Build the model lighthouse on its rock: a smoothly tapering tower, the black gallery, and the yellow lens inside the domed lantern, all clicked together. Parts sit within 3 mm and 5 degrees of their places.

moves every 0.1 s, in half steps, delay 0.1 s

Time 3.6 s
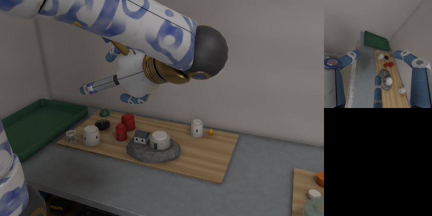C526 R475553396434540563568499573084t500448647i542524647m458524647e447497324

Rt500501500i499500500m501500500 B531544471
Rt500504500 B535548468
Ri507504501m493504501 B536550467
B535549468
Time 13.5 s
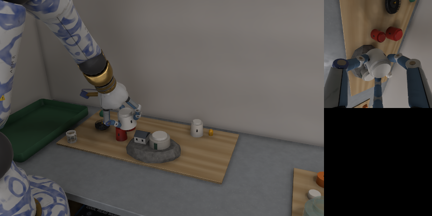C526 R475609462523588542564454562050t500467646i528517646m471516646e446502375

R591494483482518511500
R583502486485514511500
R565512488489508506500e551532500
R546518491e536524502
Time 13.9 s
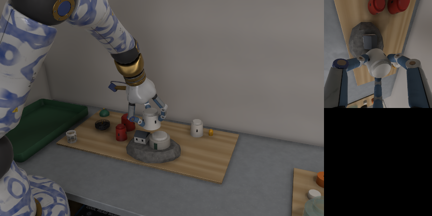C526 R494608457520594528575467558050t500467646i529517646m471517646e461509372

R524518495499502499500e519514503
R508512500
R500506500
R500502500
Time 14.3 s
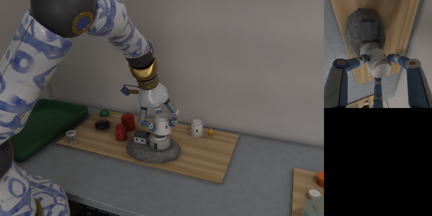C526 R501612456519595525576469557050t500467646i529517646m471517646e467513372

hold
hold
hold
R496502496501500499500
R490506493503500497500
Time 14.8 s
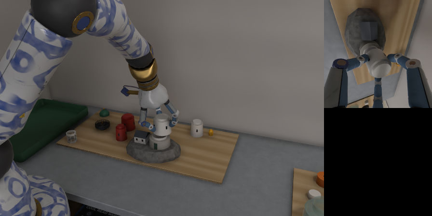C526 R501612456520595526576469557050t500467646i529517646m471517646e466513372

R487506494506500497500
R488508495506500497500
R494508495
R499508499
